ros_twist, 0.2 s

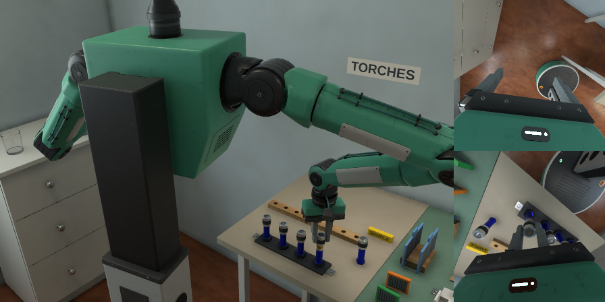R 229 -346 891, 0 1 -100, -53 85 0, 26. L 453 478 993, 0 0 -100, 0 -100 0, 110. Base. Camera -763 -580 1661, 79 42 -44, 45 -89 -4

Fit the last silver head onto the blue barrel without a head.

right_twist: {linear: {x: -0.001, y: -0.002, z: -0.019}, angular: {x: 0.00, y: 0.00, z: 0.00}}
right_gripper: {position: 0.021}
left_twist: {linear: {x: 0.000, y: 0.000, z: 0.000}, angular: {x: 0.00, y: 0.00, z: 0.00}}
left_gripper: {position: 0.110}
cmd_vel: {linear: {x: 0.000, y: 0.000}, angular: {z: 0.00}}
